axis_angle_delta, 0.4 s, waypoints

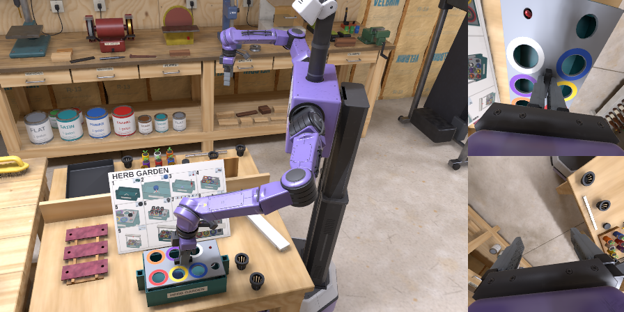R 430 -384 313, 0 0 -100, 0 100 0, 94. L 427 582 107, 10 5 -99, -38 92 0, 11. Base. Camera 187 1414 1152, 9 -81 -59, -99 -14 4

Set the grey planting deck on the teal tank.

right position: 0.0 0.0 0.0
left position: 0.0 0.0 -2.0; rotation: 0.67 -0.53 -0.51 0.1; gripper: 0.6
base: 0.0 0.0 0.0
